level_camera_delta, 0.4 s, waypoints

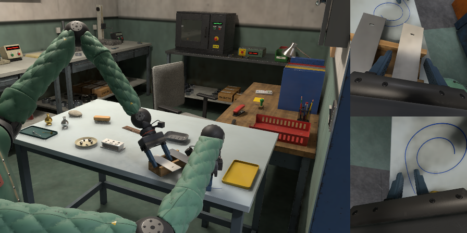R 151 664 1031, 0 100 0, 5 0 100, 25. L -33 631 1153, 47 72 -50, -73 0 -69, 72. Camera 676, 1 35 94, 100 -3 0

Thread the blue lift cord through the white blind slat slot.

R501501500500500500475 L500500500500500500474
